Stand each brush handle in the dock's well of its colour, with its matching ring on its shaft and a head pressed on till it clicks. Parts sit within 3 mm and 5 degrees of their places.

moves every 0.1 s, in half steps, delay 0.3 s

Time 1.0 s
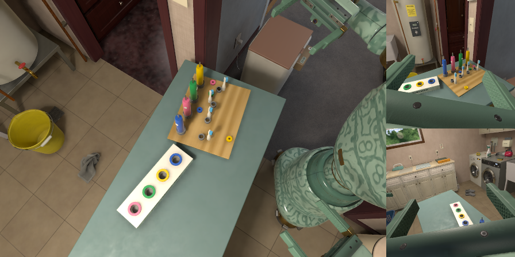C570 R549611349419508442441493580110e605657432 L552644256444507583581529552110e626687176

hold
R502498500 B501502500
B504509499
B507518498
R497500493 L499500494 B511528497
B515537497
B518544496
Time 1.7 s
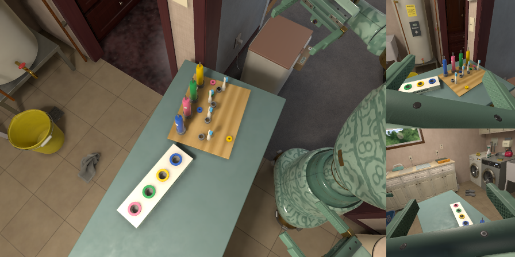C570 R549611347419508442441493581110e604657431 L551643254445507583581529552110e625687175

B520551495
B523556494
B525561494
B526564493
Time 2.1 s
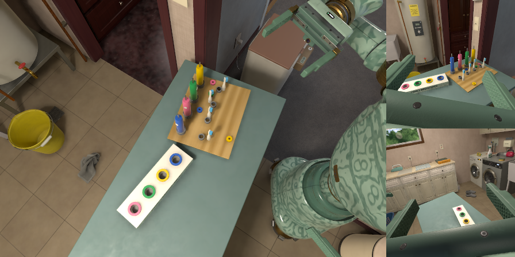C570 R541611332419508442442493581110e599657417 L542644239445507584581529551110e617687161

B527567493
B527567493
B527566494
B526563494
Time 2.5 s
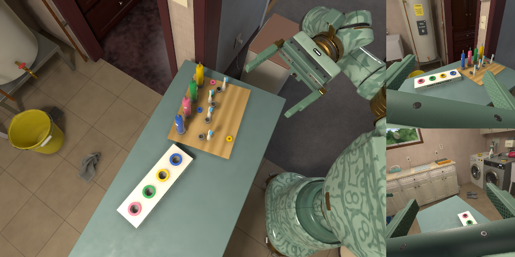C570 R530611310417508444444493582110e589657394 L529644217447507585582529549110e603687138

B525560494
B522555494
B520549495
B517542496
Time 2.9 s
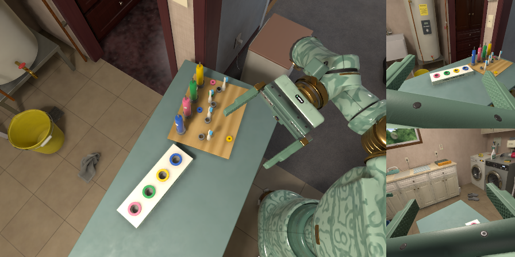C570 R517611285416508446445493583110e578657369 L515644193449507586583528548110e587687113

B514534497
B510525498
B506516499
hold
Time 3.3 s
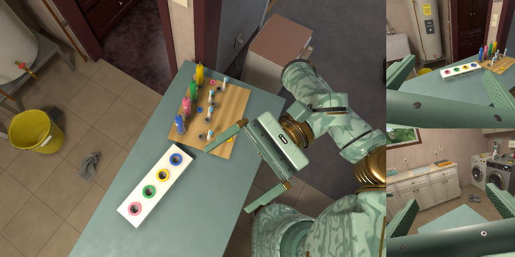C570 R508611268416508447446493584110e569657350 L504644175450507586584528547110e574687093

hold
hold
hold
hold
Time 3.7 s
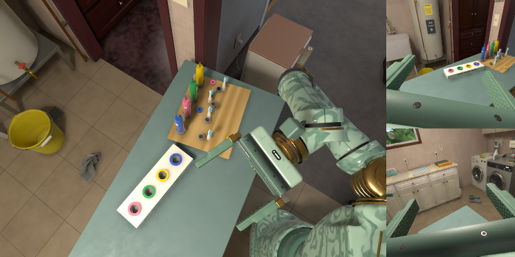C570 R505611263416508447447493584110e566657343 L501644170450507586584528546110e570687086

hold
R502500498500498500500
R505502495502496500500
R506504487504490501500e504500503
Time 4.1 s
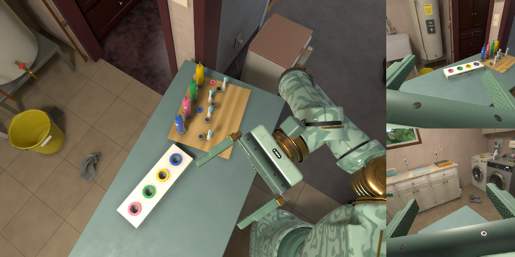C570 R505611264416508447446493584110e566657343 L501644171450507586584528546110e570687087

R510504477506486503500e504500503
R513506474506480503500e506500503
R518508469506476503500e506502503
R523506466503472505500e508502503
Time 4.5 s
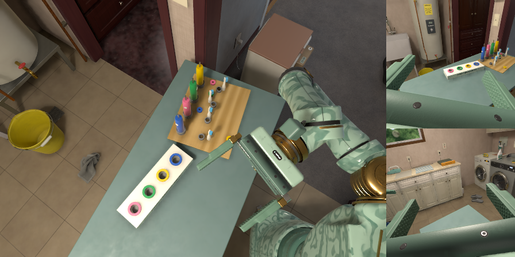C570 R506612262418509443442491581110e566657343 L501644171450507586584529546110e570687087

R528502460499468508500e509502504
R532498461497466508500e511502506
R533490465492464509500e511502506
R534480470486466512500e511504506
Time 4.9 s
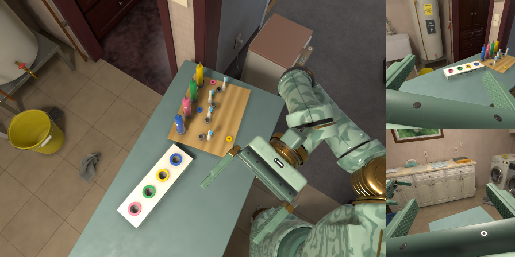C570 R510613255429508430429487570110e567657344 L501644171450507586584529546110e570687087

R531472477477468512500e513506506
R525462488471472513500e513506506
R513452505465480512500e515504507
R501446518458488508500e517504509
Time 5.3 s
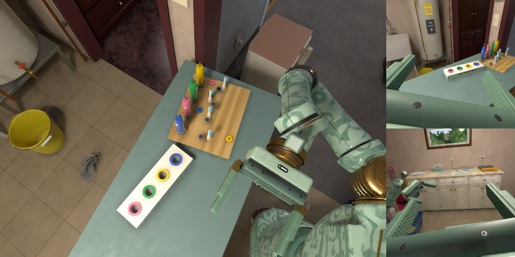C570 R516611248448498414416485552110e570657345 L501644171450507586584529546110e570687087

R483444536454498508500e515504507
R464448554451510503500e515506507
R444456573449522499500e517504507
R426470590450532493500e517506507
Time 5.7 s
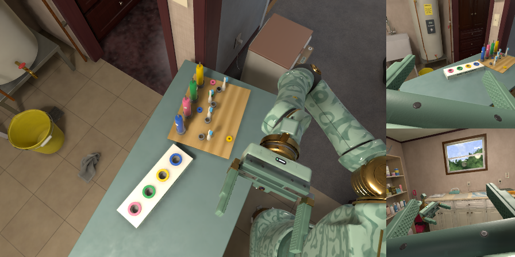C570 R518601250460471413411491544110e573657346 L501644171450507586584529546110e570687087

R412492604456542486500e519502508
R399520616464552477500e519502508
R398546624471558468500e521500508
R401574626479562461500e515504505
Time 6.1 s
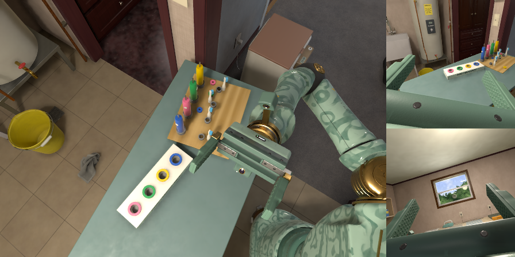C570 R505593265446445436420510559110e576658348 L501644171450507586584529546110e570687087

R412598626486562455500e515502505
R427620621495560448500e515500505
R444634614503556442500e519498508
R465644603507548438500e515498505
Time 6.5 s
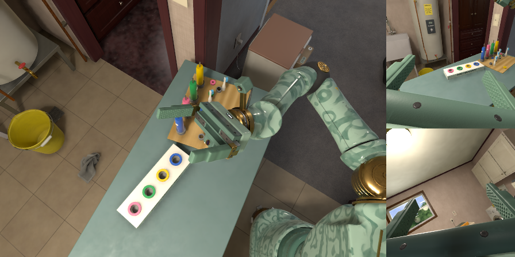C570 R485604291416453475455538581110e580659349 L501644171450507586584529546110e570687087

R485646591512542437500e515500505
R502642580516536436500e513500505
R516632568516528436500e508500501
R528620558515520440500
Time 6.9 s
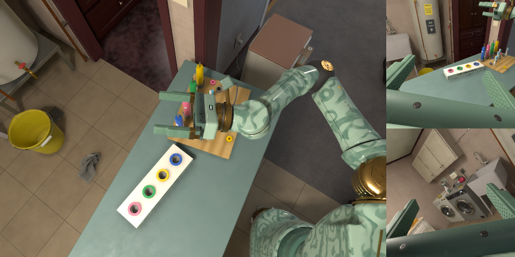C570 R474632314401491510505544590110e583659350 L501644171450507586584529546110e570687087

R534608547514516446500
R536592537513512452500
R535578529510506457500
R533560522509504463500
